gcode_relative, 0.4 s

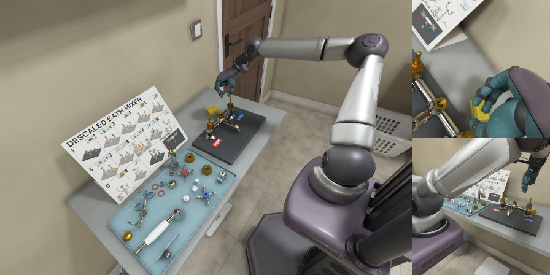R 589 -154 1005, 0 0 -100, 89 45 0, 14, tips 14 31 124, 23 62 125, 6 58 119, -10 40 63, -21 39 57. Base. Camera 121 470 1504, 50 -50 -71, -76 -65 -9

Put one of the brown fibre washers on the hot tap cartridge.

G91 G1 X-8.2 Y107.7 Z-9.2 A0.1 B0.2 C-10.2 S23.0
M100 (thumb) -0.2 -1.0 -0.3
M100 (index) 0.0 1.3 -0.1
M100 (middle) 0.1 5.4 3.3
M100 (ring) 0.1 -0.1 1.9
M100 (little) -0.1 0.0 1.3
M100 (base) 0.1 0.1 0.1
